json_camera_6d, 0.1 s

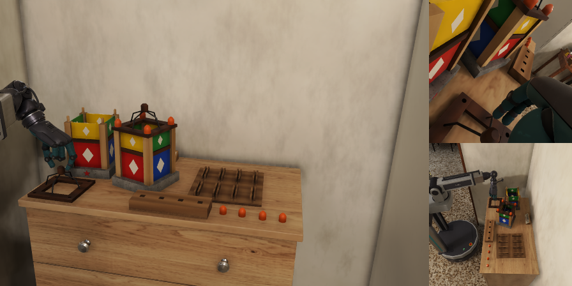R -454 63 1185, -3 95 32, 98 9 -17, 40, tips 15 20 122, 24 74 123, 6 75 122, -9 31 78, -18 32 70. Base. Camera 1492, 3 -95 -33
{"arm": {"position": [-0.454, 0.063, 1.185], "rotation": [0.195, -0.310, 0.931, 0.980, 0.092, -0.174], "gripper": 0.040, "thumb": [0.015, 0.020, 0.122], "index": [0.024, 0.074, 0.123], "middle": [0.006, 0.075, 0.122], "ring": [-0.009, 0.031, 0.078], "little": [-0.018, 0.032, 0.070]}, "base": [0.000, 0.000, 0.000]}

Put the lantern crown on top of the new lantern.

{"arm": {"position": [-0.454, 0.073, 1.189], "rotation": [0.194, -0.311, 0.930, 0.980, 0.093, -0.174], "gripper": 0.033, "thumb": [0.015, 0.023, 0.122], "index": [0.024, 0.071, 0.123], "middle": [0.006, 0.071, 0.122], "ring": [-0.008, 0.032, 0.077], "little": [-0.018, 0.032, 0.070]}, "base": [0.000, 0.000, 0.000]}
